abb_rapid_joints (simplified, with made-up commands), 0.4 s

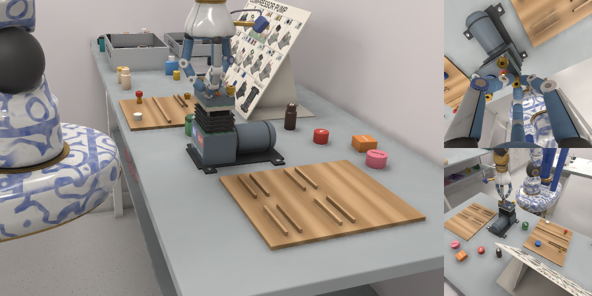R joints 50 2 48 121 -2 58 147, 398 -21 166, 1 -1 -100, -85 -52 0, 11, tips 0 -15 145, 8 6 146, -13 7 145. Torso joints 541. Base. Camera 167 -825 406, 28 87 -40, 96 -29 3
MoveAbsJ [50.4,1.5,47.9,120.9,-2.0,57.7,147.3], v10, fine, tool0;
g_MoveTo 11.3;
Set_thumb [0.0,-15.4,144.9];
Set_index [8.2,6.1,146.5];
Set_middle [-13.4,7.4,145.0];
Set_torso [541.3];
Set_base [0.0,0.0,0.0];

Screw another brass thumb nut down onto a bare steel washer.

MoveAbsJ [50.0,1.9,48.1,120.7,-2.2,57.7,146.1], v10, fine, tool0;
g_MoveTo 0.0;
Set_thumb [0.0,-14.5,144.9];
Set_index [7.0,5.0,146.3];
Set_middle [-12.6,7.4,145.2];
